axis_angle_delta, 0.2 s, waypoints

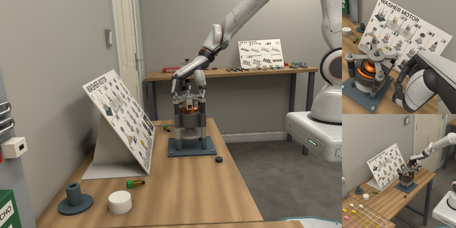R 549 -99 923, 0 21 -98, 99 11 2, 0, tips 25 53 154, 26 77 157, 9 64 89, -15 61 79, -31 59 72. Base. Camera 599 871 1165, 2 -96 -27, -100 0 -6

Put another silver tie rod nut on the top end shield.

position: -0.7 1.2 4.8; rotation: 0.09 0.07 0.99 8.6; thumb: 0.1 0.4 -0.2; index: 0.1 -0.4 -0.3; middle: 0.0 0.0 0.0; ring: 0.0 0.0 0.0; little: 0.1 0.0 0.0
base: 0.0 0.0 0.0
